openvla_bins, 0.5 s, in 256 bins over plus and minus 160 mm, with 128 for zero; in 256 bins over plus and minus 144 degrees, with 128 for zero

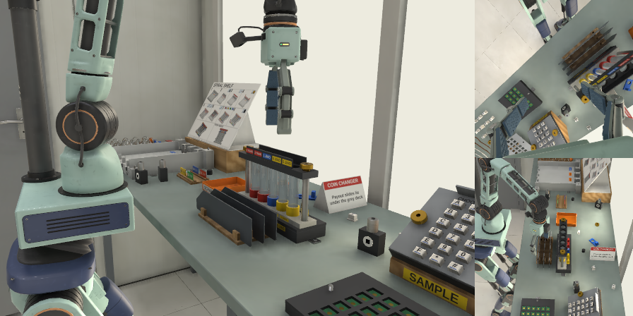R 80 -65 751, 0 98 21, -8 -21 97, 122. Base. Camera 383, 0 -98 -21

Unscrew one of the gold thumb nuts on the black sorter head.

152 137 159 128 179 139 85 128 128 128
